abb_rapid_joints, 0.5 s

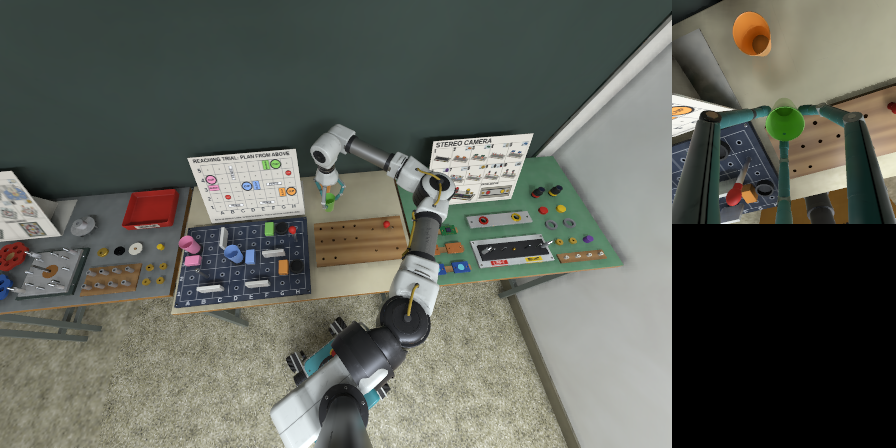R joints 90 62 -86 84 -92 92 12, 563 -368 120, 0 0 -100, -98 -18 0, 47, tips 0 -29 199, 26 16 199, -27 16 199. Torso joints 343. Base. Head -36 62. Camera 66 -49 1029, 38 -27 -89, -59 -81 0
MoveAbsJ [90.0,61.8,-85.9,83.7,-91.5,91.9,11.6], vmax, fine, tool0;
g_MoveTo 47.2;
Set_thumb [0.0,-28.5,198.8];
Set_index [25.9,16.0,199.5];
Set_middle [-26.7,15.7,199.0];
Set_torso [343.0];
Set_base [0.0,0.0,0.0];
Set_head [-36.1,62.1];

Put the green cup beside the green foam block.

MoveAbsJ [91.1,46.7,-86.5,82.2,-91.4,92.2,19.3], vmax, fine, tool0;
g_MoveTo 32.2;
Set_thumb [0.0,-17.8,196.3];
Set_index [10.3,7.5,195.4];
Set_middle [-12.5,8.0,195.3];
Set_base [0.0,-0.1,0.0];
Set_head [-36.0,62.1];
